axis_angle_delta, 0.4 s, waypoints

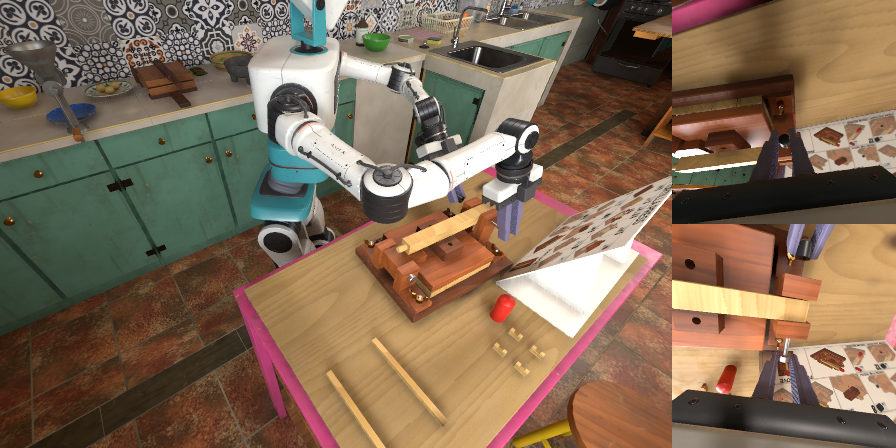R 592 -330 135, 28 -4 -96, 81 54 21, 21. L 500 -185 127, 39 -59 -71, 83 55 -1, 19. Base. Camera 200 -920 678, -4 73 -68, 100 7 1

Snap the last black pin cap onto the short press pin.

right position: -0.6 0.9 0.1; rotation: 0.20 0.40 -0.89 0.4; gripper: 0.0
left position: 0.0 0.0 0.0; rotation: 0.38 0.77 0.51 0.2; gripper: 0.0
base: 0.0 0.0 0.0
